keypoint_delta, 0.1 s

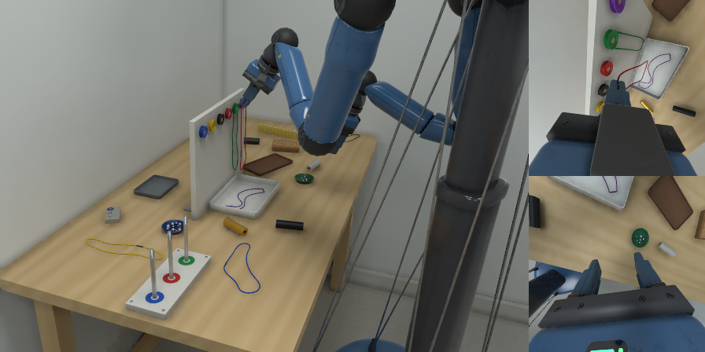R 230 563 1460, -33 93 17, -17 -24 96, 60. L -39 436 1454, -47 85 22, 81 52 -26, 2. Base. Camera 756, 2 42 91, 100 -4 0

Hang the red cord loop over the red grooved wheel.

R500500500 L500501512491497491499501489 B500500500
